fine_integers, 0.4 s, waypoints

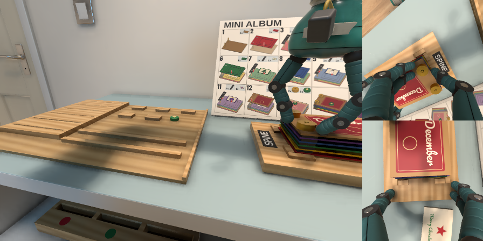R 553 -149 896, -7 37 -93, 97 25 3, 114, tips 0 -66 145, 12 65 147, -12 65 147. L 484 -2 932, 1 -1 -100, 34 94 -1, 32, tips 0 26 146, 12 -23 146, -12 -23 147. Base. Head 30 21. Camera 184 46 1018, 81 47 -36, 50 -87 0
55341,-14913,89582,-17232,-22499,-3744,11416,0,-6642,14528,1151,6475,14682,-1151,6493,14651,48399,-222,93213,5370,30841,-164,3186,0,2630,14599,1152,-2281,14632,-1151,-2251,14667,0,0,0,5228,3654

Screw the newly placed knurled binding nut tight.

55320,-14996,89125,-17247,-22584,-3803,11281,0,-6523,14570,1151,6548,14677,-1151,6465,14662,48417,-273,93276,-7837,30400,-214,3005,0,2387,14509,1151,-2370,14658,-1152,-2270,14655,0,5,-2,5243,3645
